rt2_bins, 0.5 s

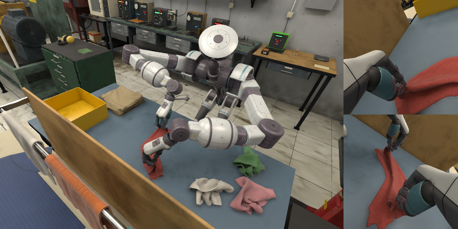R 637 -61 76, 3 1 -100, 100 -4 3, 0, tips 21 57 150, 29 68 154, 5 65 152. L 882 66 73, 1 -1 -100, -76 65 -2, 0, tips 21 -58 150, 30 -68 154, 6 -62 152. Base. Camera 1312 462 825, -65 -45 -61, -60 80 5

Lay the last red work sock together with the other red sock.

0 120 146 105 128 128 128 255 128 128 128 128 128 128 128 128 128 119 147 105 128 128 128 255 128 128 128 128 128 128 128 128 128 128 128 128
